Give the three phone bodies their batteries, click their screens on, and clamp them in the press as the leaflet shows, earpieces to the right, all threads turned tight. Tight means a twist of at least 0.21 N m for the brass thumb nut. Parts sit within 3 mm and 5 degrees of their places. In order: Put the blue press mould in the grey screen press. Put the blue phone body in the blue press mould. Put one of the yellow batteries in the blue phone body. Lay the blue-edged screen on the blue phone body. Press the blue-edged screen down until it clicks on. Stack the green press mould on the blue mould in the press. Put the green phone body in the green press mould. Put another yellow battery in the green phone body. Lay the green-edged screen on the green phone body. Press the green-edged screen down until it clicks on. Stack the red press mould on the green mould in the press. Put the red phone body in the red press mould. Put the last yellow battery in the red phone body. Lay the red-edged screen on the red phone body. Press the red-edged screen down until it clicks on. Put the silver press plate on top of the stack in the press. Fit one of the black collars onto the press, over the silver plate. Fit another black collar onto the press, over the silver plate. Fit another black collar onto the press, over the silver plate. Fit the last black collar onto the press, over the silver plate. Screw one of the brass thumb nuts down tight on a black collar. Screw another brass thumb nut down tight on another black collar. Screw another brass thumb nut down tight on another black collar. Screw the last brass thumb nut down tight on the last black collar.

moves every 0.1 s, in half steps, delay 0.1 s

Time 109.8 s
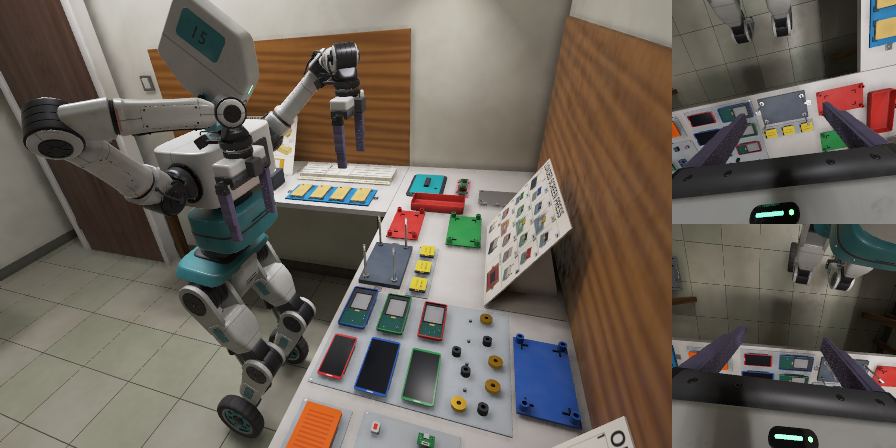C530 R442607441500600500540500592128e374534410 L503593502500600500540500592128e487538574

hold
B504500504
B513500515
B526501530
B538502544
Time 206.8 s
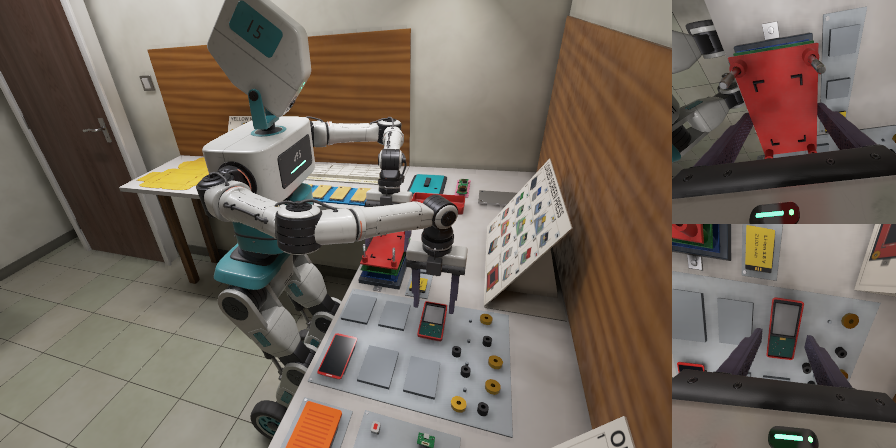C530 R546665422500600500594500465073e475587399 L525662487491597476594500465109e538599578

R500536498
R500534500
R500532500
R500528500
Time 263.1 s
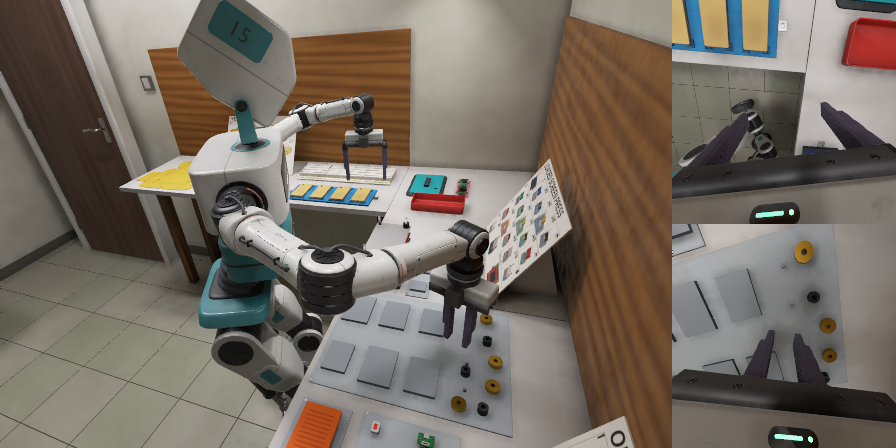C530 R554667395500600500572500431032e489588359 L516637566500600500599500487122e458588611

R505510454498508500500
R503504478
hold
hold
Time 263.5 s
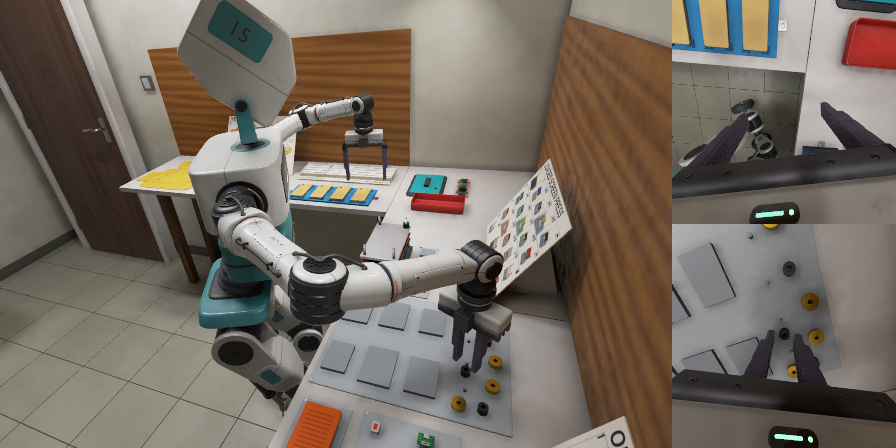C530 R555670384500600500567500426032e486590357 L516637566500600500599500487122e458588611

R500500500500480500500
R502502500500458500500
R500504500500446500500
R500506500500444500500
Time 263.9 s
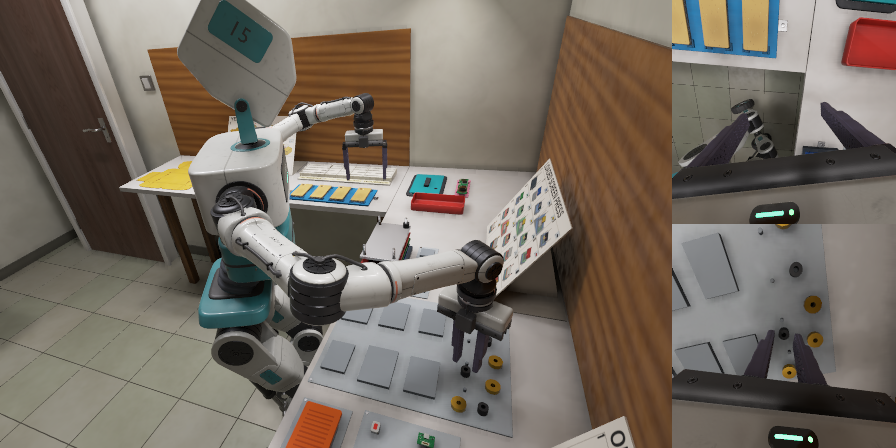C530 R555670384500600500578500437032e486590357 L516637566500600500599500487122e458588611

R500516500500456500500e501498502
R500526500500472500500
R500532500500486500500
R500534500
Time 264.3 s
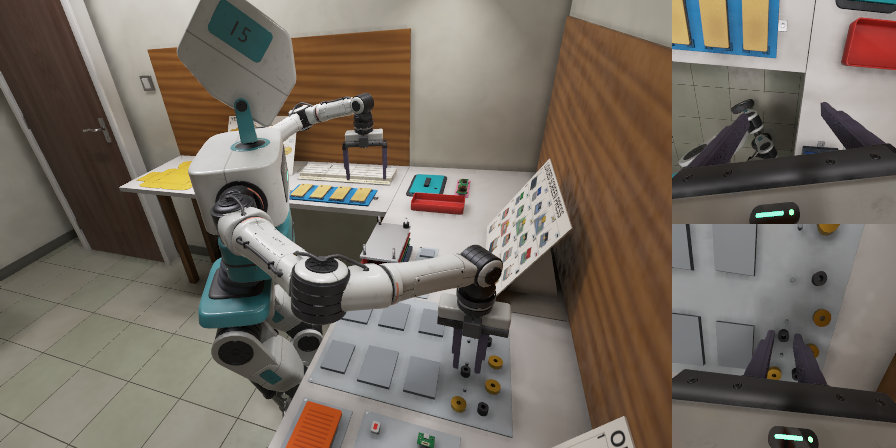C530 R555673384500600500594500466032e486590358 L516637566500600500599500487122e458587611

R500520500
R500506500
hold
hold
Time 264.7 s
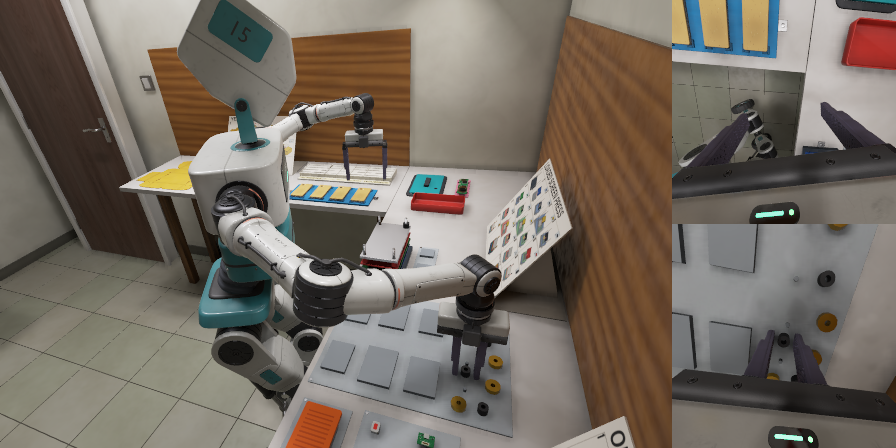C530 R555678384500600500595500468032e487592358 L516637566500600500599500487122e458588611

R500500500500500500476
hold
hold
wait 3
R500486500
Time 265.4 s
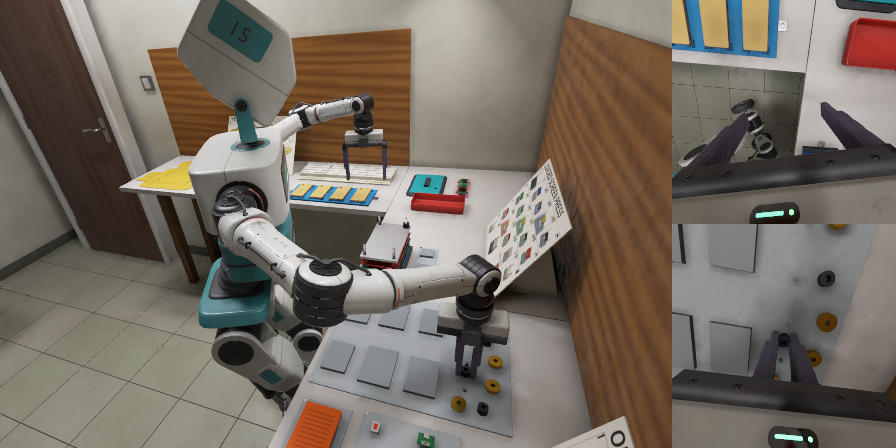C530 R555678384500600500595500468018e487592358 L516637566500600500599500487122e458588611

R500464502
R492452517500494500500
R479456536500486500500
R468464556500478500500
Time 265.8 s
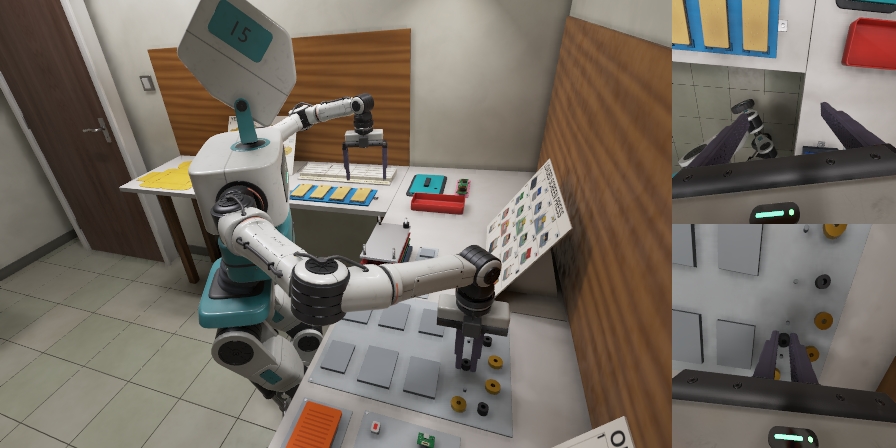C530 R555673384500600500595500468018e486590357 L516637566500600500599500487122e458588611

R459468572500472502500
R453470583500468502500
R452470587501466502500
R452470587501466502500e514482512
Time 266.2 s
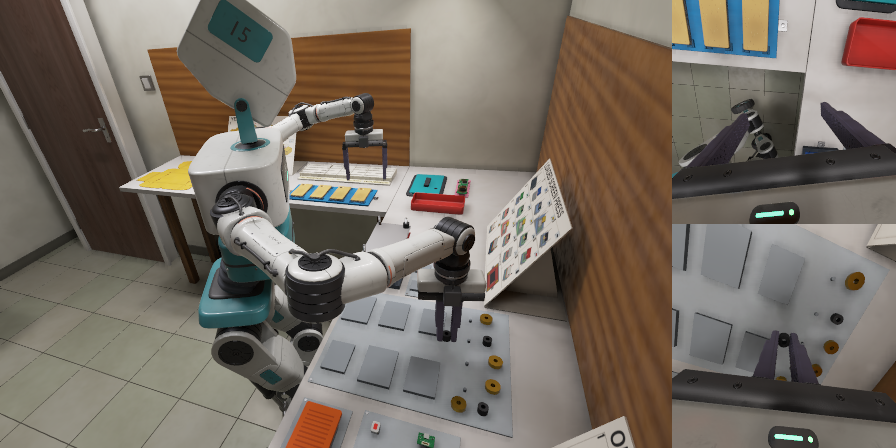C530 R546664400501600499599499489018e485588357 L516637566500600500599500487122e458588611

R452470585501466502500
R452470585500466500500
R454470587502466500500
R452470587501466502500
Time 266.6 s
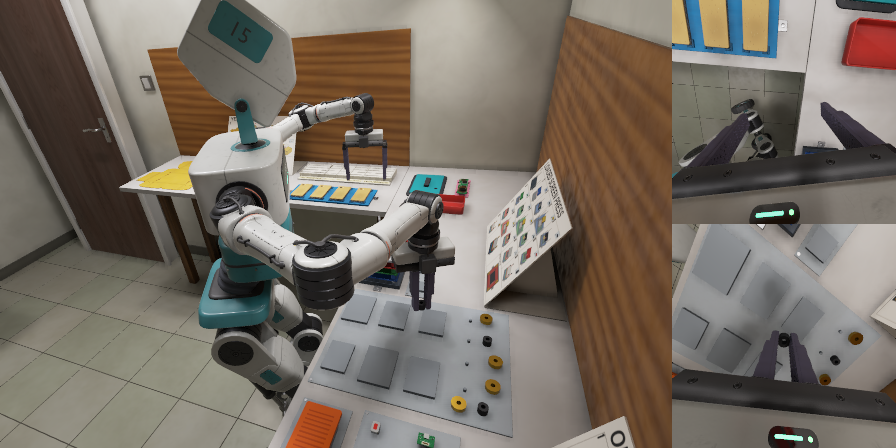C530 R537658416500600500599500512018e489584360 L516637566500600500599500487122e458588611

R452470585500466502500
R452470585500466500500e538476545
R452470585502466500500e537474548
R452470587501466502500e539472557
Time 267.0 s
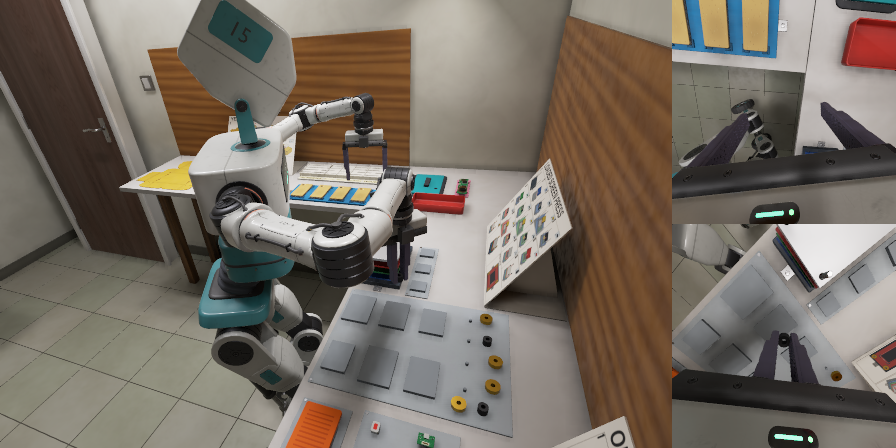C530 R525650437501600499592500540018e497580368 L516637566500600500599500487122e458588611

R454470587501466502500
R452470585502466500500
R453470583502466500500
R459476574500470500500
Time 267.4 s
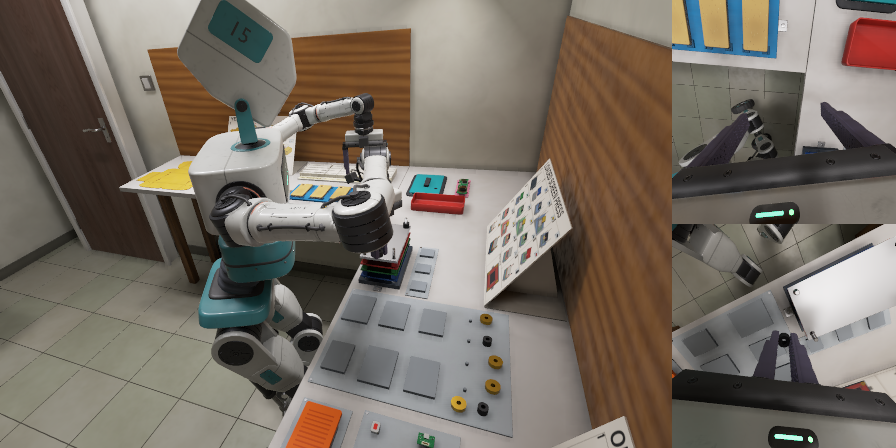C530 R515644456500600500578500562018e505574382 L516637566500600500599500487122e458588611

R469486560500476500500
R477502542502484500500
R488520522
R496526507502498500500
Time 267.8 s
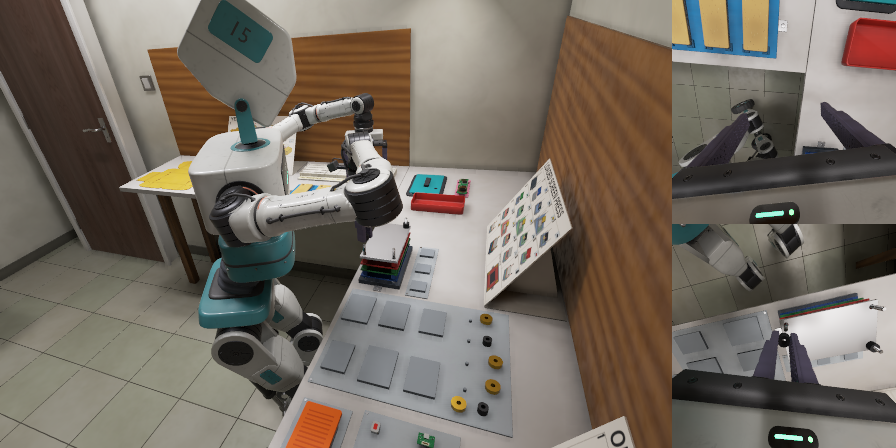C530 R508641470500600499565500576018e511572395 L516637566500600500599500487122e458588611

hold
hold
hold
R500502500
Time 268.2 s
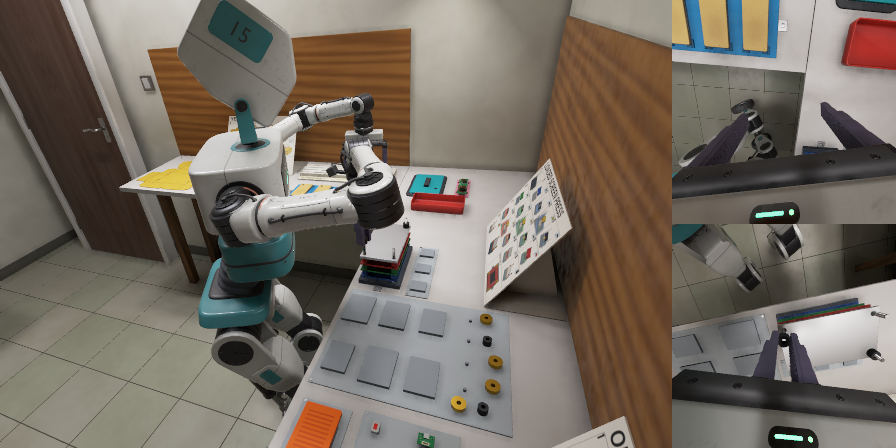C530 R507644471500600500565500576018e511574395 L516637566500600500599500487122e458588611

R500508500
R498512500
R498512500
R500510500
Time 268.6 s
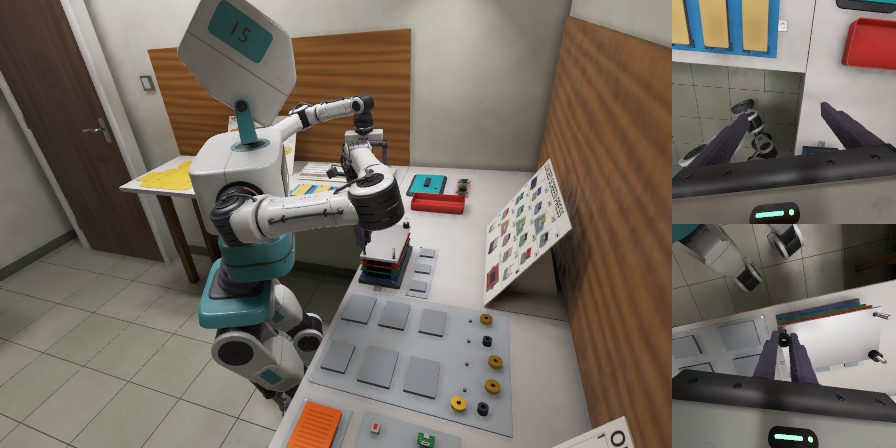C530 R507646471500600500565500576018e512574395 L516637566500600500599500487122e458588611

R500510500
R500512500
R500512500
R500512500
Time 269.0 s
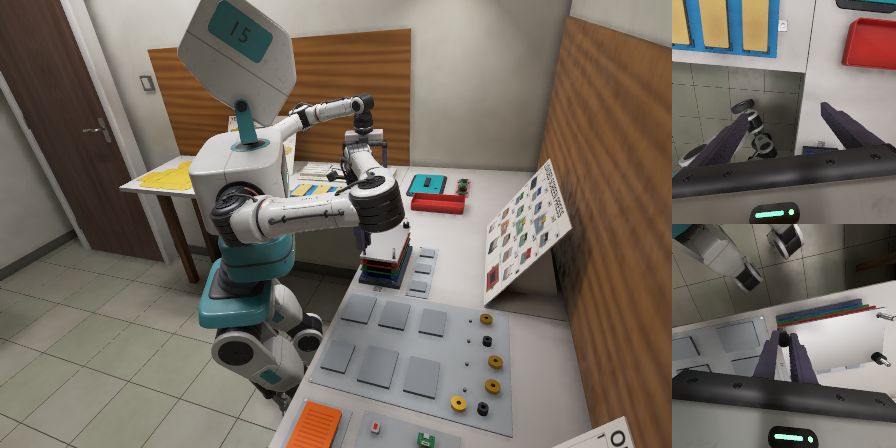C530 R507648471500600500565500576018e512576396 L516637566500600500599500487122e458588611

R500512500
R500510500
R500510500e500496502
R500512500
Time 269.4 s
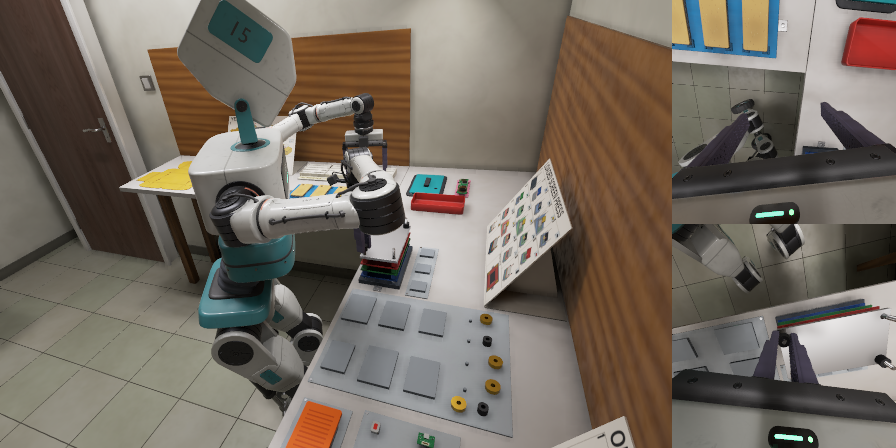C530 R507650471500600500565500576018e512577396 L516637566500600500599500487122e458588611

R500512500
R500510500
R500510500
R500512500
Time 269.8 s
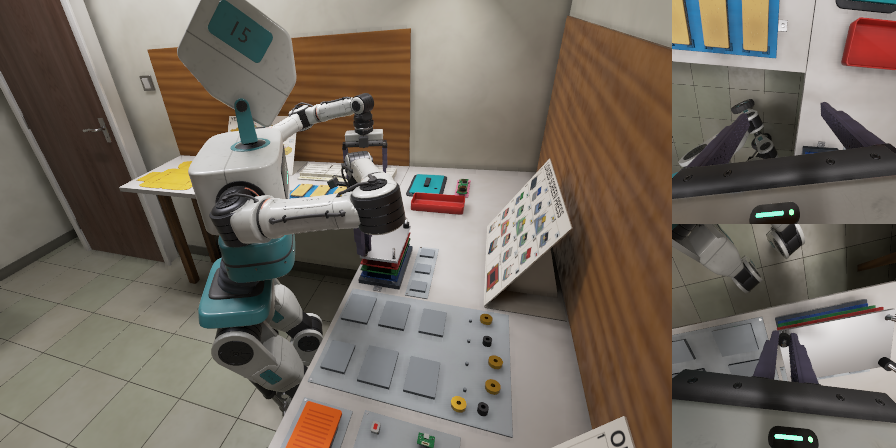C530 R507653471500600500565500576018e512577396 L516637566500600500599500487122e458588611

R500508500
R500504500
R500502500
hold
R500502500500500500514
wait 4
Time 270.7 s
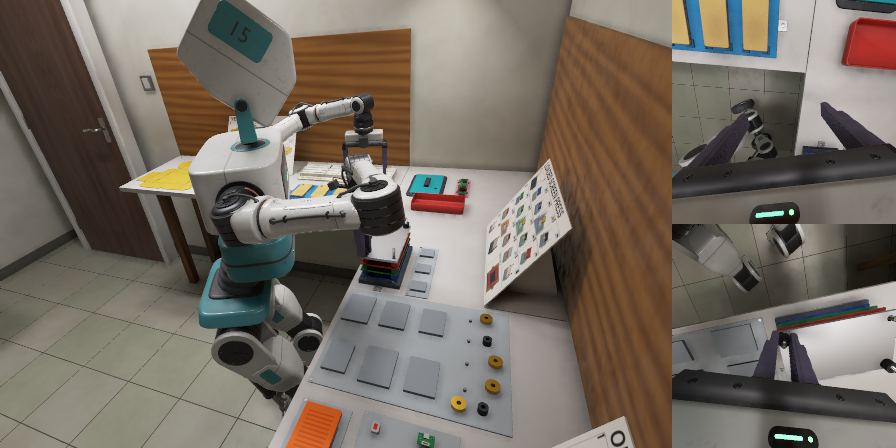C530 R507654471500600500565500576018e512578396 L516637566500600500599500487122e458588611

hold
hold
R500484500
R500460500
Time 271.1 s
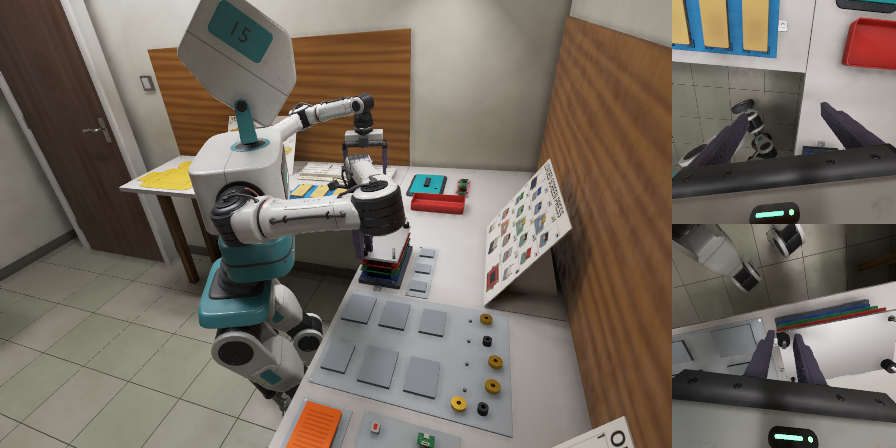C530 R507655471500600500565500576032e513578396 L516637566500600500599500487122e458588611

R508448494500502500500
R519450482500506500500
R536464464500514502500
R555480446500522502500
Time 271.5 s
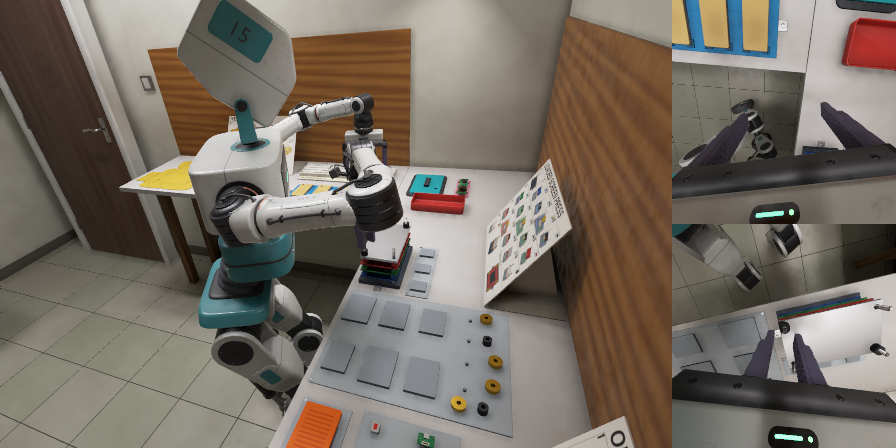C530 R510644468500600500567499574032e511574394 L516637566500600500599500487122e458588611

R568492432500528500500
R572500425498530500500
R572508425498530500500
R572516427498528500500e477510459
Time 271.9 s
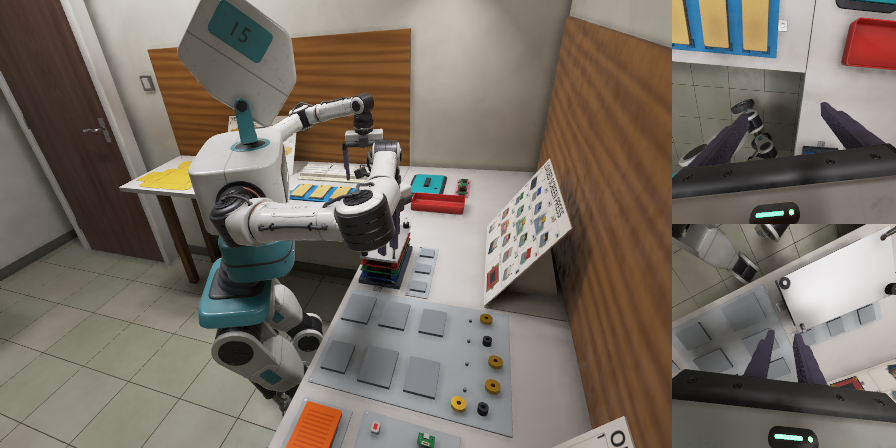C530 R522642455500600500580500561032e506575382 L516637566500600500599500487122e458588611

R571526429500530498500
R571536431500530498500
R569542430498530500500
R568540432498528500500
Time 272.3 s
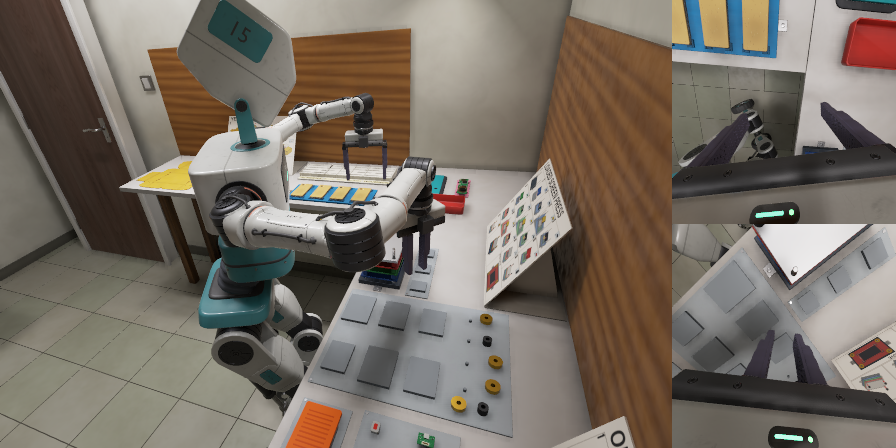C530 R540649437499600501592500539032e501579374 L516637566500600500599500487122e458588611

R568540432499528498500
R568542432499530498500
R571542431500530498500
R569542430500528498500
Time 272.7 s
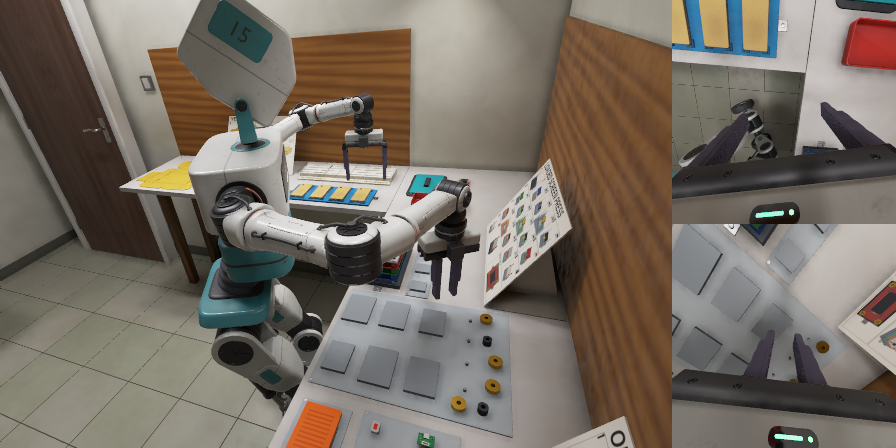C530 R555658422499600500598501517032e500584371 L516637566500600500599500487122e458588611

R568540432499528498500
R565538436499528498500e516516518
R557534446500524498500e518514521
R543526459500518498500e512510517
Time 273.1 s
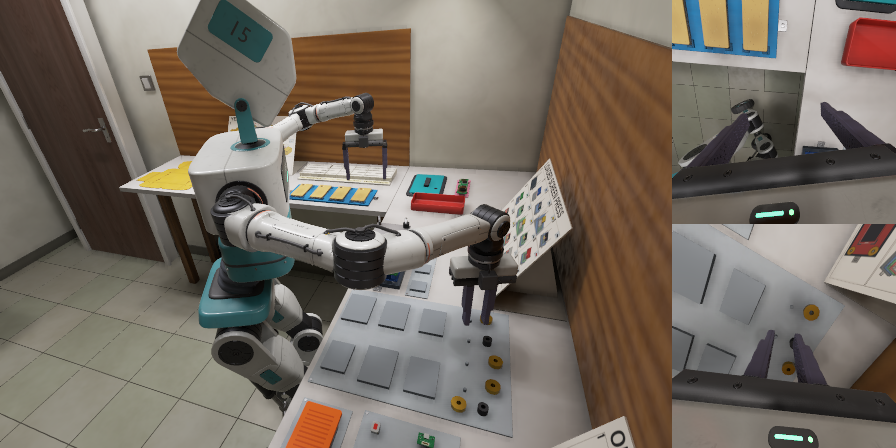C530 R567666409499600500600501499032e502589374 L516637566500600500599500487122e458587611

R526514478499510498500
R510504492
hold
hold
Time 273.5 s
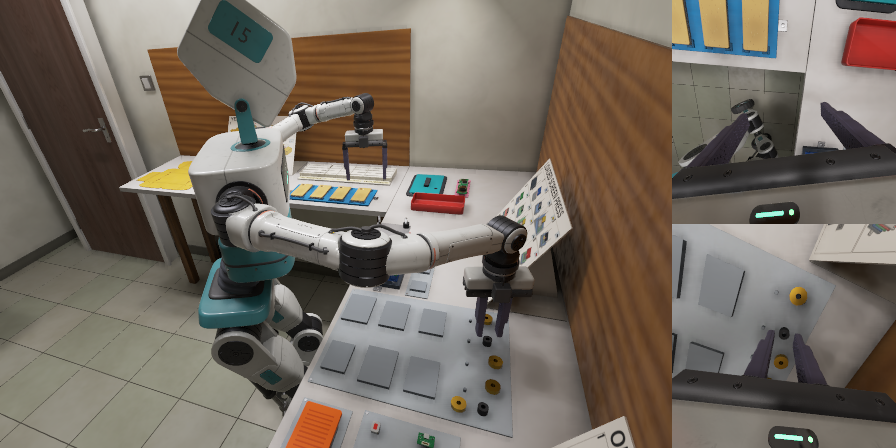C530 R574669403500600500599500490032e504590377 L516637566500600500599500487122e458588611

R500500500500502500500
R502504500500508500500
R502508500500512500500
R500518500500510500500
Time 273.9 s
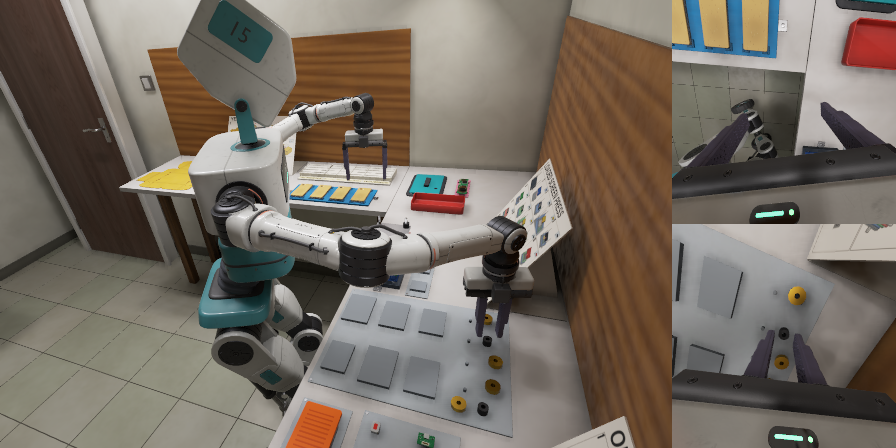C530 R574670403500600500599500486032e504590377 L516637566500600500599500487122e458588611

R500528500500508500500
R500532500
R500530500
R500520500
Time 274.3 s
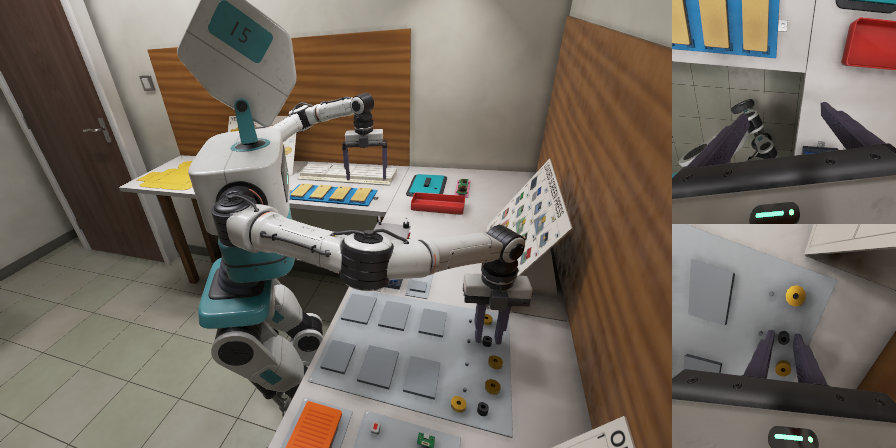C530 R574675403500600500598500481032e505593377 L516637566500600500599500487122e458588611

hold
hold
hold
R500500500500500500476
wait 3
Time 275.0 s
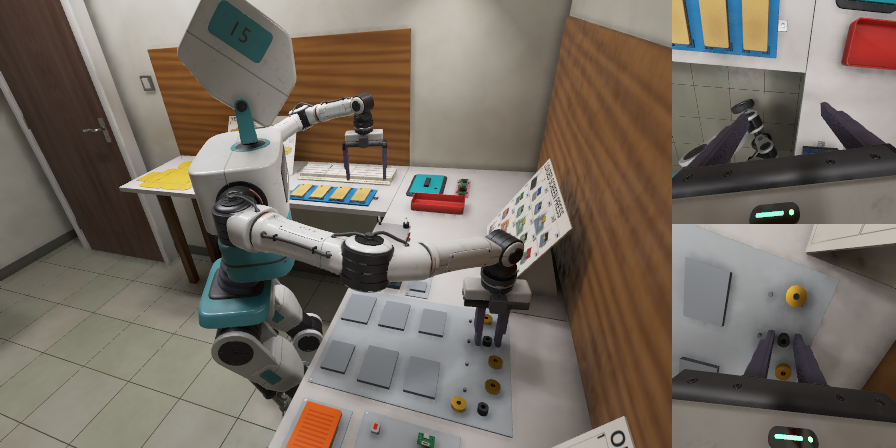C530 R574678403500600500598500481032e505594378 L516637566500600500599500487122e458588611

hold
hold
R498486500
R498464501
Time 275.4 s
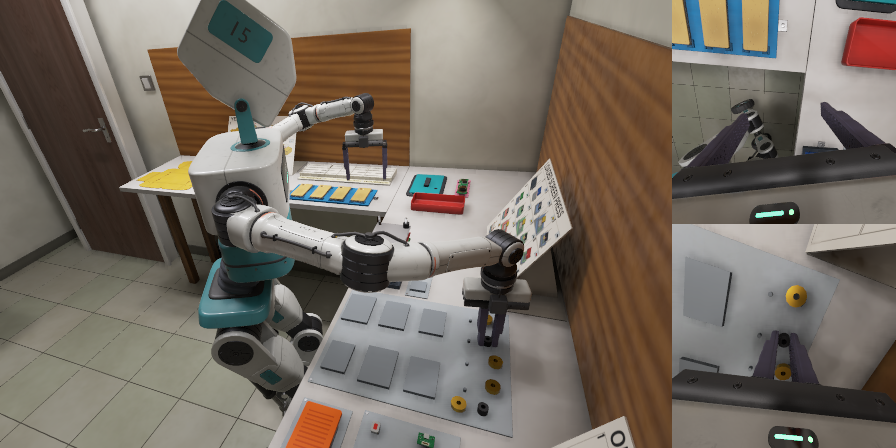C530 R574678403500600500598500481018e505594378 L516637566500600500599500487122e458588611

R490450514500494500500
R475452533500486500500
R461456550500478500500
R449460564500472502500
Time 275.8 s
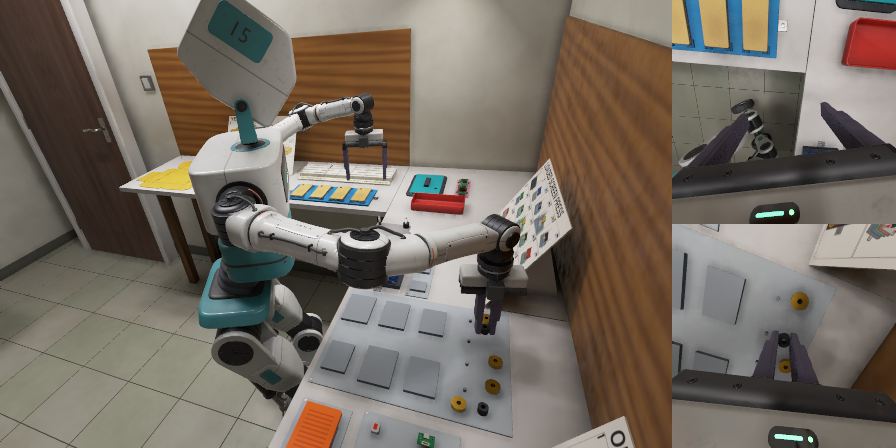C530 R572670406500600500599500484018e503590375 L516637566500600500599500487122e458588611

R442460574501468502500
R440460578501466502500
R440462576501468502500
R441462574500468502500e505476512
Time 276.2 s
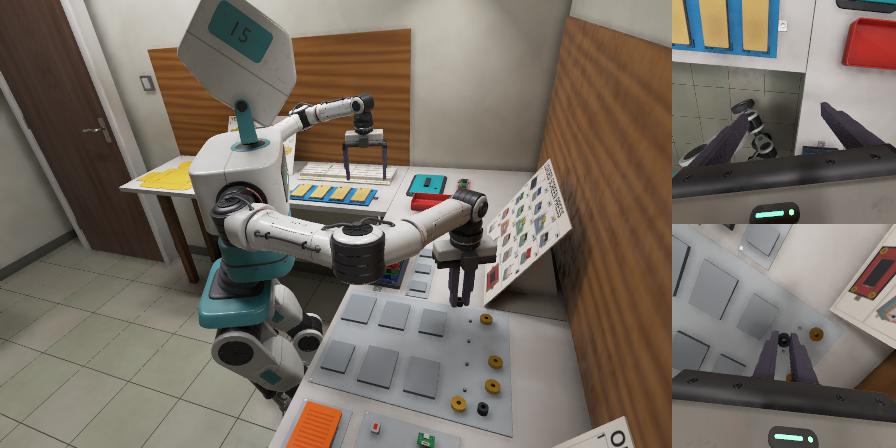C530 R561661420501600500600499506018e502585374 L516637566500600500599500487122e458588611

R442462576500468502500e508474516
R442462576501466502500e511478521
R440462576501466502500
R440462576500468500500
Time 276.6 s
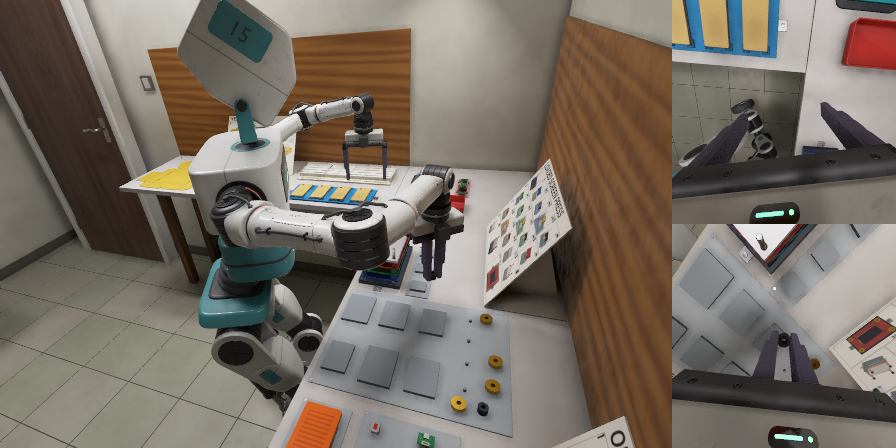C530 R546651438500600500594500534018e504580377 L516637566500600500599500487122e458588611

R443462574500468500500
R443464574501468502500
R449470566501472502500
R460480552500478500500
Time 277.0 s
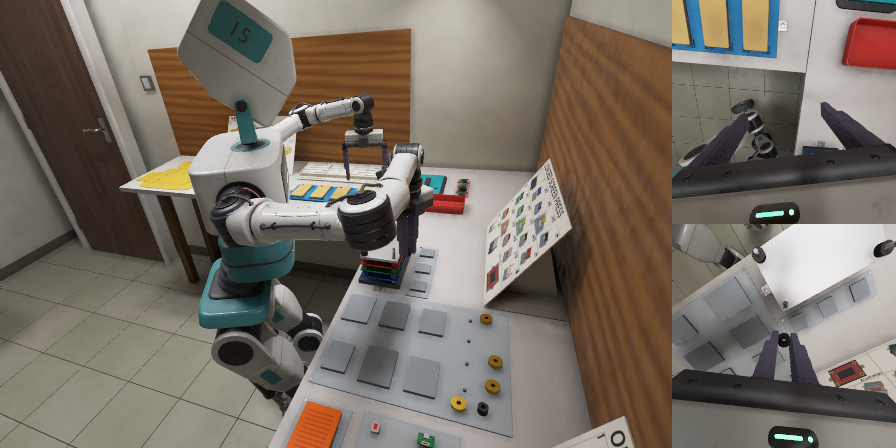C530 R533643455500600500583500556018e507576385 L516637566500600500599500487122e458588611

R473498535500486500500
R487518518502492500500
R494524507
R498514500
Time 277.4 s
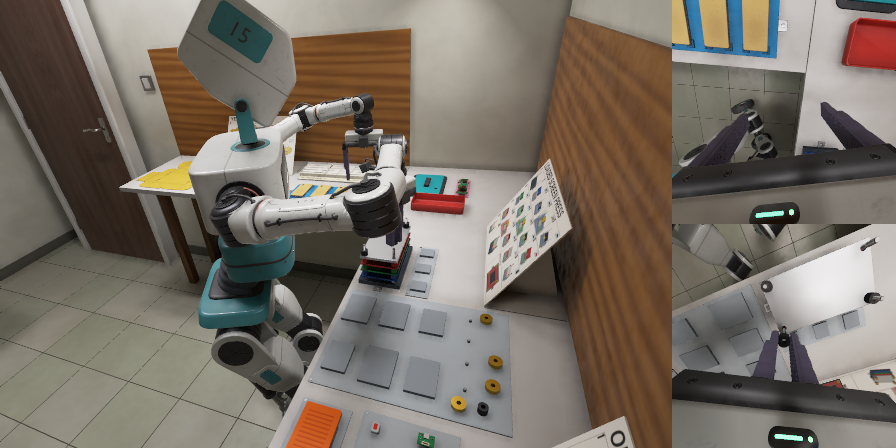C530 R527642463500600500576500565018e510575390 L516637566500600500599500487122e458588611

R502502500500500500500
R502500500
hold
R500502500
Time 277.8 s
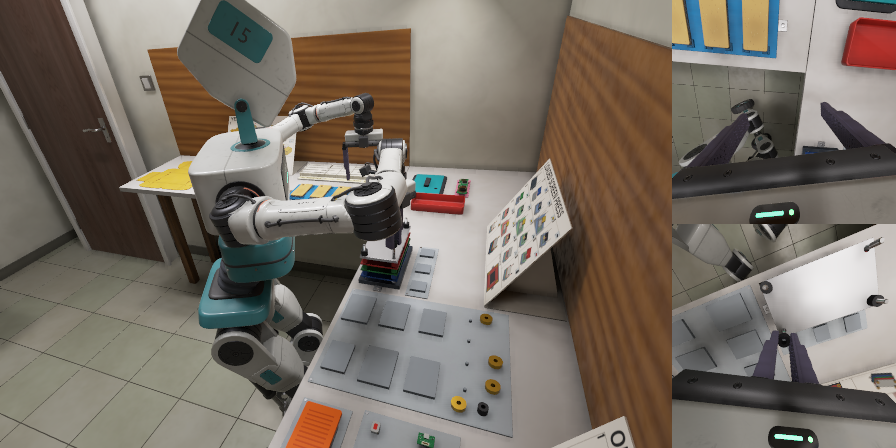C530 R527644463500600500575500566018e510576390 L516637566500600500599500487122e458588611

R500506500
R500512500
R500512500
R500512500
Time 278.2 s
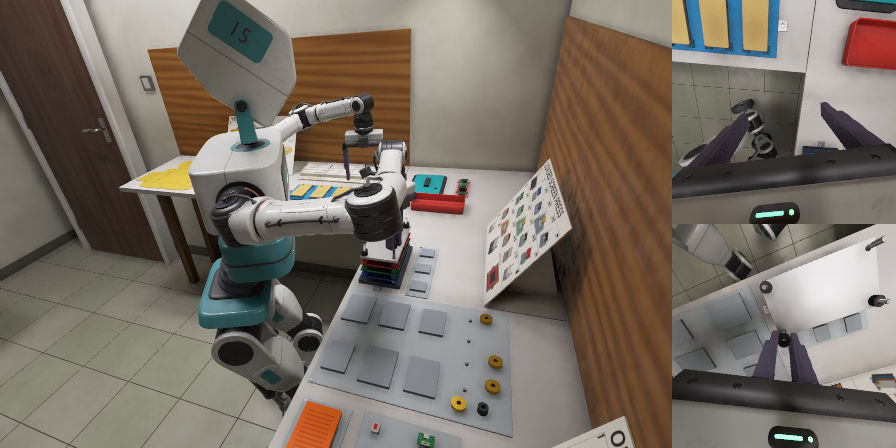C530 R527645463500600500575500566018e510577390 L516637566500600500599500487122e458588611

R500512500e500498500
R500512498
R500510500
R500512500
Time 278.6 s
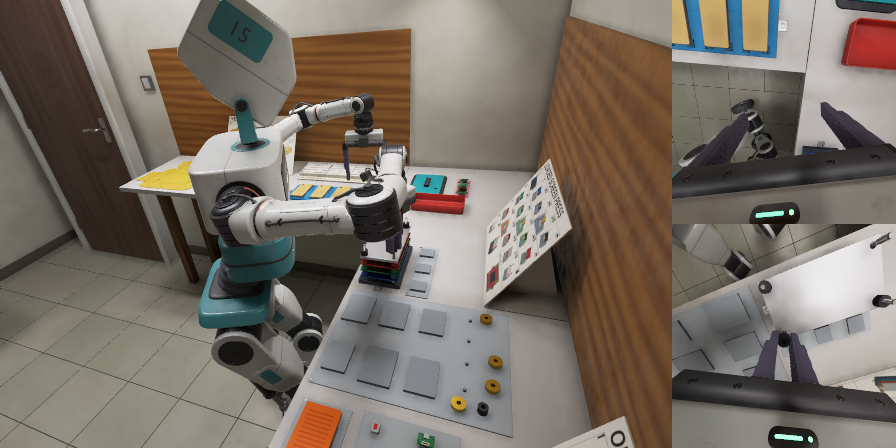C530 R527648463500600500575500566018e510577390 L516637566500600500599500487122e458588611

R500510500
R500510500
R500512500
R500512500
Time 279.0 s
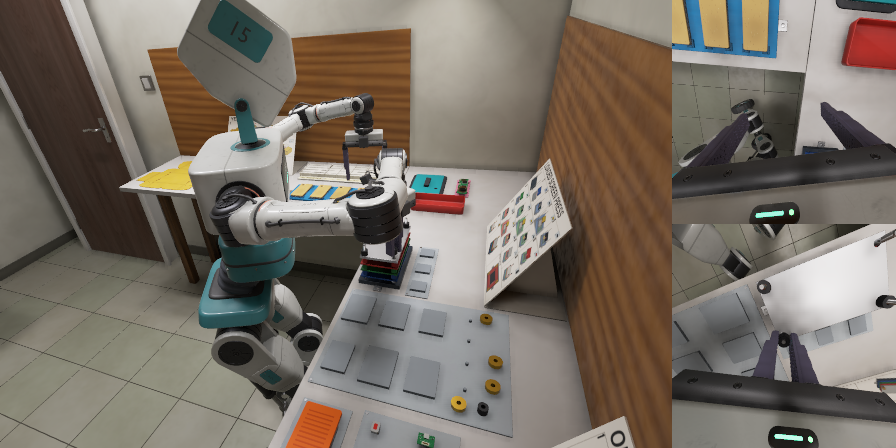C530 R527650463500600500575500566018e510578390 L516637566500600500599500487122e458588611

R500512500
R500512500
R500512500
R500510500
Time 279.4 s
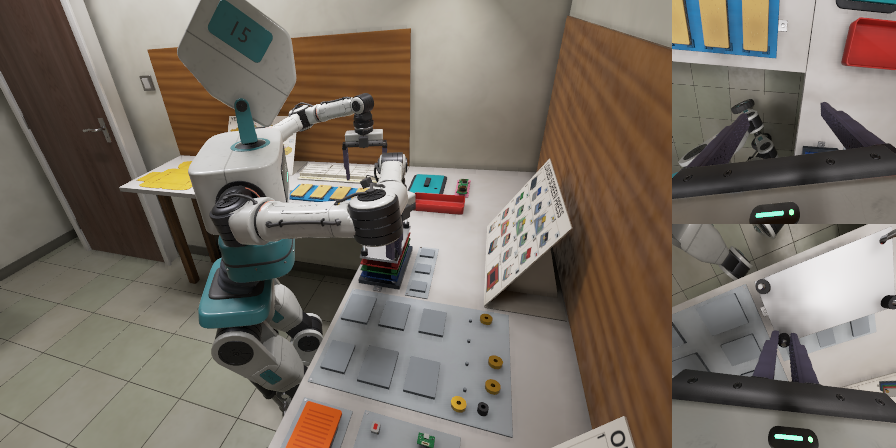C530 R527653463500600500575500566018e511579390 L516637566500600500599500487122e458588611

R500506500
hold
R500502500
hold
R500502500500500500513
hold
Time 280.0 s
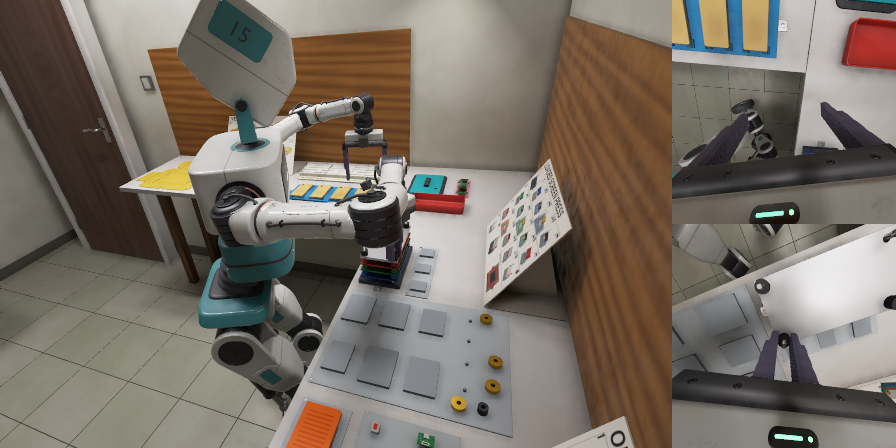C530 R527654463500600500575500566018e511580390 L516637566500600500599500487122e458588611

hold
hold
hold
R500482500
R500456500
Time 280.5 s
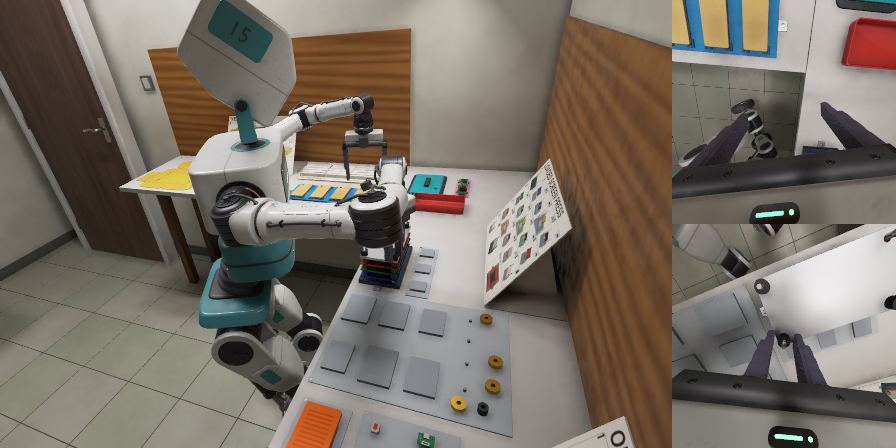C530 R527655463500600500575500566031e511580390 L516637566500600500599500487122e458588611

R502450490500504500500
R506462477500508500496
R513482456500516500500
R521506433500526502500
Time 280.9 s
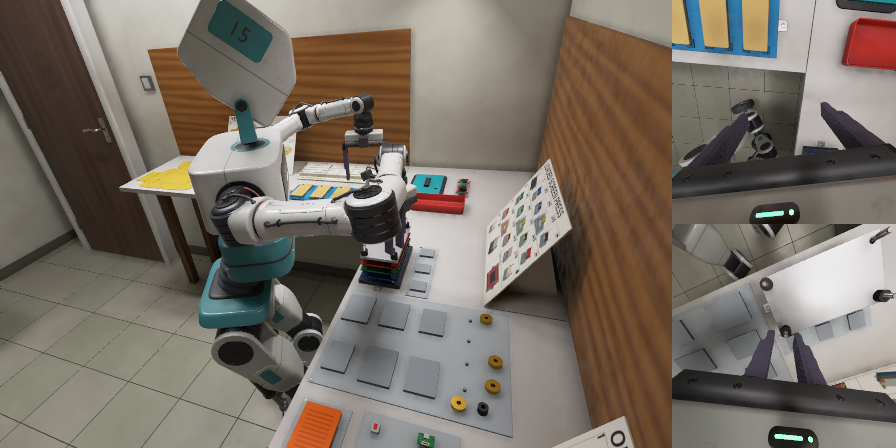C530 R528646461500600500577499564031e509577388 L516637566500600500599500487122e458588611

R525520416500532502500
R527524408500536500500e462514437
R528524404498538500500e458510438
R528524402498538500500e456510444
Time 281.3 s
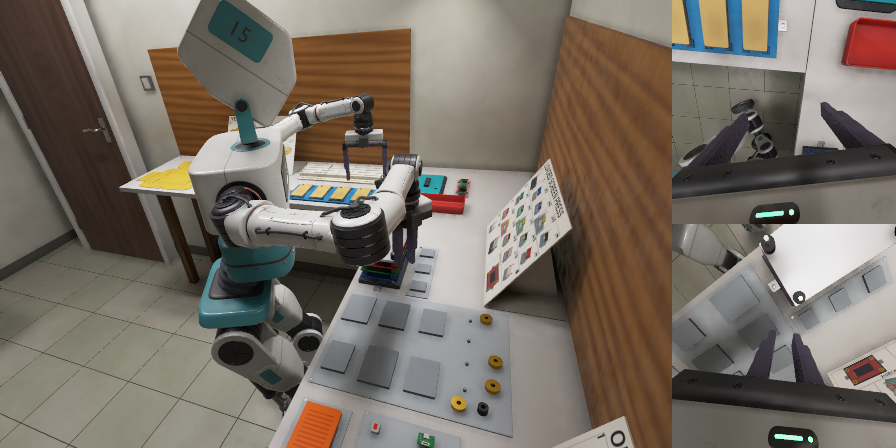C530 R533648444500600501590500544027e502579375 L516637566500600500599500487122e458588611

R530526404500536500500
R530526404500536500500
R528524402498536500500
R528524404498536500500
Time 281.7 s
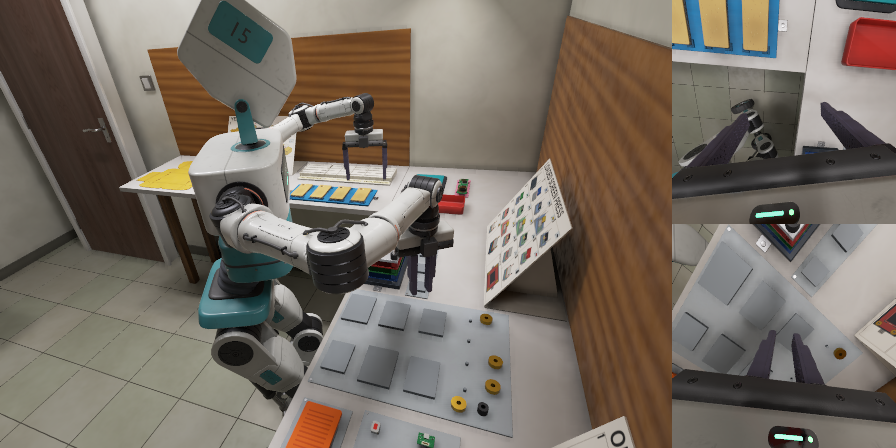C530 R539654423500600501598500518027e493583364 L516637566500600500599500487122e458588611

R530524404498536500500
R530526404498538500500
R528524402498538500500
R528524402500536500500e479508485
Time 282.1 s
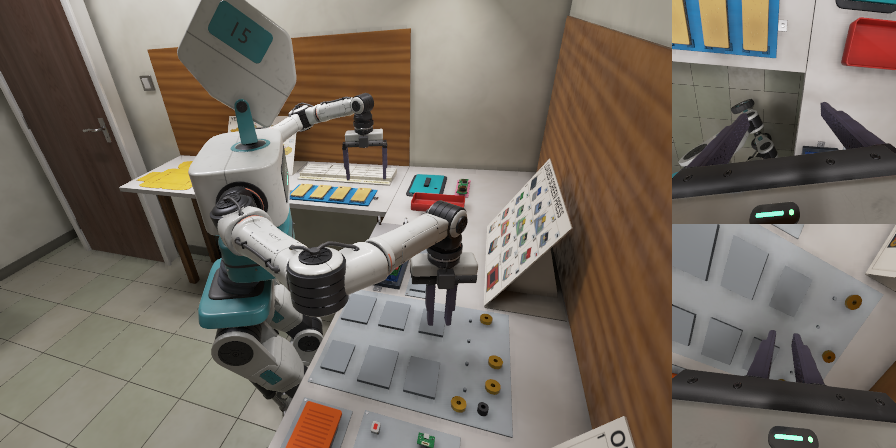C530 R546659402499600500599501490027e485586357 L516637566500600500599500487122e458588611

R530524404500536498500e482506487
R530524404499536498500e491504494
R527526406498536500500
R529522408498536500500
